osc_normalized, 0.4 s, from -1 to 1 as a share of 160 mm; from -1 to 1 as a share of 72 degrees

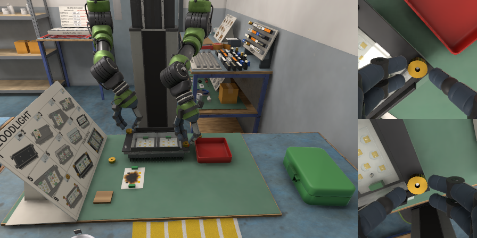R 387 -90 861, -1 -1 -100, -27 -96 1, 24, tips 0 -21 145, 12 20 146, -12 20 146. L 485 136 861, -1 -1 -100, 76 65 -1, 24, tips 0 21 145, 12 -20 146, -12 -21 146. Base. Camera 1183 70 1347, -87 4 -50, 5 100 1

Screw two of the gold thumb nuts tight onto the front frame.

[-0.006, -0.002, -0.001, 0.001, -0.004, 0.664, 0.58, 0.000, 0.000, 0.000, 0.000, 0.006, 0.001, 0.000, 0.000, 0.000, -0.001, -0.001, -0.002, 0.001, 0.000, 0.670, 0.58, 0.000, 0.000, 0.000, 0.000, -0.006, -0.001, 0.000, 0.000, 0.000, 0.000, 0.000, 0.000]
